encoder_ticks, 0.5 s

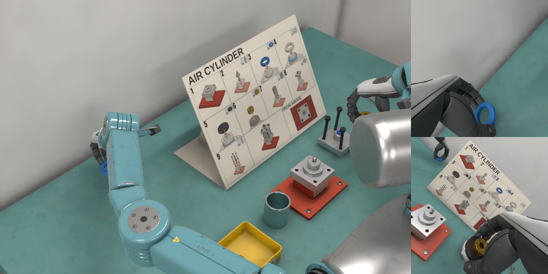R joints 150 68 -106 133 89 -75 54, 465 -235 172, 0 0 -100, 98 22 0, 42, tips 15 18 124, 24 75 126, 6 75 125. L joints 105 31 -83 53 66 -62 34, 768 296 46, 0 0 -100, -99 -14 0, 43, tips 15 -16 124, 21 -74 125, 4 -74 125. Torso joints 151. Base. Camera -199 617 1005, 64 -40 -66, -52 -85 0
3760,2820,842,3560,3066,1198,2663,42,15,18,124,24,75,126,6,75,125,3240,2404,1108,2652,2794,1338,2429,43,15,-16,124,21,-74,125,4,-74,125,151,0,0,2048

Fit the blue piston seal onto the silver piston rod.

3763,2822,844,3565,3068,1195,2665,27,16,32,122,23,67,125,7,69,123,3248,2410,1111,2664,2794,1326,2433,28,16,-30,122,20,-64,123,4,-69,124,151,-5,0,2048
